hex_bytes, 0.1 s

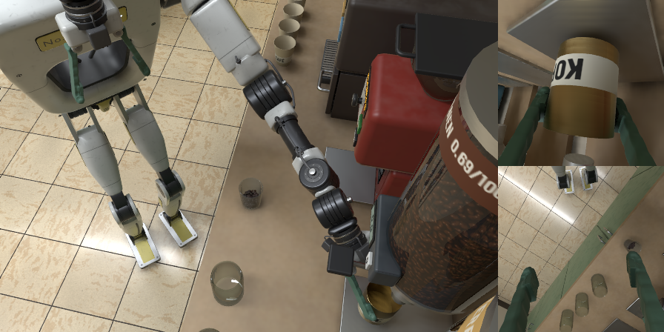R -276 616 624, 0 100 0, 84 0 54, 124. L 308 1007 307, 49 55 -68, 81 0 59, 85. Camera 1987, 0 83 56, 100 1 0

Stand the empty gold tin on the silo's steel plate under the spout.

80080080080080080000080D80C856800800800629
